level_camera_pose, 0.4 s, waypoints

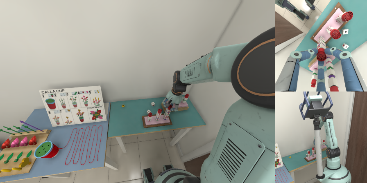R 225 532 365, 1 100 0, -30 0 95, 23, tips 0 -19 146, 17 10 146, -17 9 146. Base. Camera 1523, 0 72 69, 100 0 0
R556633341501600500470500595023t500500500i500500500m500500500 B500500500

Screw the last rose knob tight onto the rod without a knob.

R556633341501600500553499585008t500507497i489494495m510493495
